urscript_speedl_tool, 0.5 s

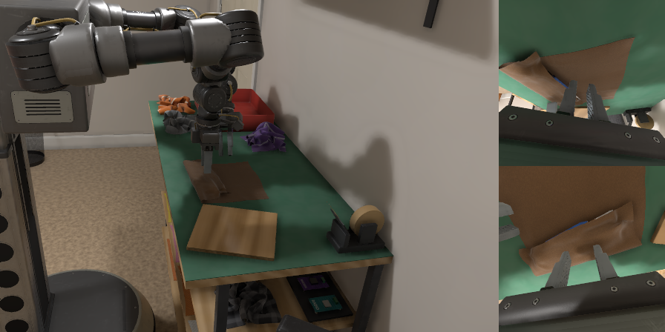R -80 553 1105, 0 100 0, 24 0 -97, 39. L -28 552 1207, 12 85 -52, 98 -19 -10, 18. Base. Camera 608, 4 44 90, 100 -8 0

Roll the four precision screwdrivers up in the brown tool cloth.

speedl(in_tool([0.068, 0.065, -0.018, 0.00, 0.00, 0.00]), a=5) # right
rq_move(165) # right
speedl(in_tool([0.022, 0.031, -0.023, 0.19, 0.21, 0.58]), a=5) # left
rq_move(197) # left
set_base([0.000, 0.000, 0.000])
